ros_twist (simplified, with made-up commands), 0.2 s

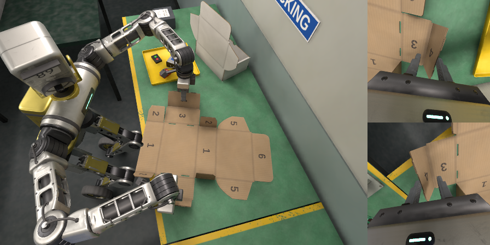R 476 -304 90, 1 8 -100, -1 100 8, 41. L 468 146 90, 1 -8 -100, -2 100 -8, 41. Base. Camera 537 -459 881, -6 50 -86, 99 12 1

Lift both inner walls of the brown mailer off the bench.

right_twist: {linear: {x: -0.003, y: 0.125, z: 0.028}, angular: {x: 0.08, y: -0.01, z: -0.01}}
right_gripper: {position: 0.040}
left_twist: {linear: {x: 0.002, y: -0.126, z: 0.028}, angular: {x: -0.09, y: -0.01, z: 0.00}}
left_gripper: {position: 0.040}
cmd_vel: {linear: {x: 0.000, y: 0.000}, angular: {z: 0.00}}
